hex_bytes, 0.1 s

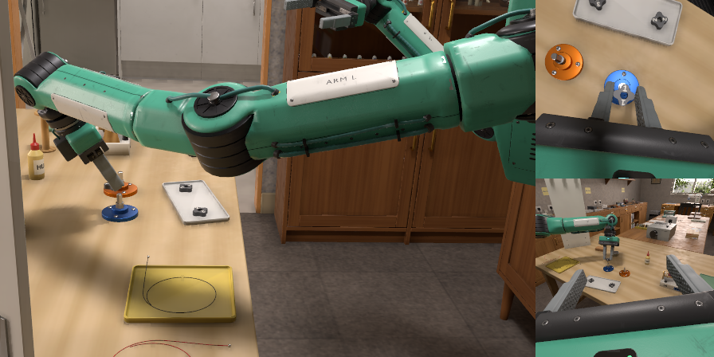R 95 207 1538, -79 7 -60, -61 -17 78, 110. L -245 455 1156, 46 86 23, 43 1 -91, 29. Camera 1285, 2 36 93, 100 -5 0

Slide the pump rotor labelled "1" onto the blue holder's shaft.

80080080080080080000080C7F98297FF816800FF0
